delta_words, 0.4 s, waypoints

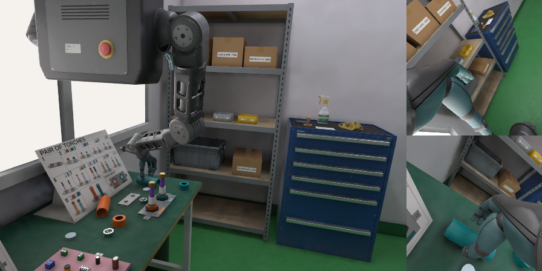R -262 515 1272, 0 100 0, 33 0 94, 57, tips 15 11 125, 24 83 126, 7 83 125, -10 40 66. L -217 -25 1529, -1 100 0, -77 0 -64, 96, tips 15 12 123, 21 -106 124, 4 -106 125, -13 -107 122. Base. Camera 563, 1 22 97, 100 -4 0

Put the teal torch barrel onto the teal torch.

R down 22 tipaway 0 open 1t500500500m500500500r500500499 L right 0 B500500500
